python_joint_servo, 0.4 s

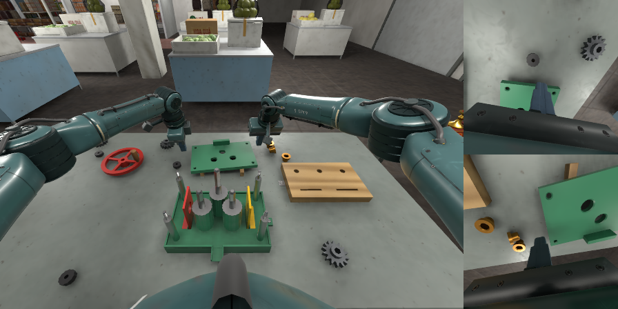R joints 91 13 -110 50 -84 58 31, 673 -107 882, 32 9 -94, -13 99 4, 0. L joints 82 23 -86 57 78 -79 -48, 635 183 884, 17 0 -99, 98 13 17, 0. Torso joints 371. Base. Head 0 41. Camera 113 0 1307, 75 0 -66, 0 -100 0
right.servo_j([1.591, 0.220, -1.912, 0.868, -1.469, 1.015, 0.544])
right.gripper.move(0.000)
left.servo_j([1.432, 0.406, -1.494, 0.997, 1.358, -1.377, -0.842])
left.gripper.move(0.000)
torso.move(0.371)
base.move(0.000, 0.000, 0.000)
head.move(0.000, 0.719)

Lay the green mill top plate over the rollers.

right.servo_j([1.573, 0.210, -1.913, 0.850, -1.471, 1.005, 0.537])
left.servo_j([1.411, 0.402, -1.492, 0.984, 1.354, -1.355, -0.849])
head.move(0.003, 0.720)
